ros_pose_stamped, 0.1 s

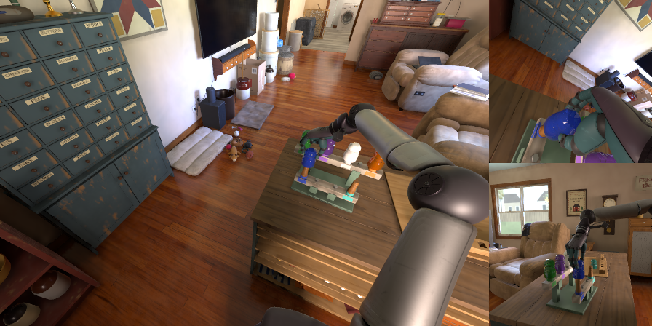R 678 184 221, 0 -1 -100, 26 97 -1, 40, tips 15 20 124, 23 75 125, 7 75 125, -10 43 56, -22 42 51. Base. Camera 19 188 735, 66 30 -69, 41 -91 0
pose: {position: {x: 0.6781, y: 0.1840, z: 0.2209}, orientation: {x: 0.131, y: 0.991, z: -0.004, w: 0.003}}
gripper: {position: 0.0402}
thumb: {thumb_x: 0.0147, thumb_y: 0.0197, thumb_z: 0.1242}
index: {index_x: 0.0233, index_y: 0.0753, index_z: 0.1255}
middle: {middle_x: 0.0067, middle_y: 0.0746, middle_z: 0.1252}
ring: {ring_x: -0.0101, ring_y: 0.0427, ring_z: 0.0556}
little: {little_x: -0.0219, little_y: 0.0416, little_z: 0.0510}
base: {forward: 0.0000, left: 0.0000, turn_left: 0.000}

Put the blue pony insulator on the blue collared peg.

pose: {position: {x: 0.6784, y: 0.1843, z: 0.2050}, orientation: {x: 0.131, y: 0.991, z: -0.007, w: 0.004}}
gripper: {position: 0.0254}
thumb: {thumb_x: 0.0174, thumb_y: 0.0496, thumb_z: 0.1153}
index: {index_x: 0.0212, index_y: 0.0582, index_z: 0.1215}
middle: {middle_x: 0.0059, middle_y: 0.0608, middle_z: 0.1202}
ring: {ring_x: -0.0106, ring_y: 0.0421, ring_z: 0.0561}
little: {little_x: -0.0214, little_y: 0.0412, little_z: 0.0514}
base: {forward: -0.0001, left: -0.0001, turn_left: 0.000}
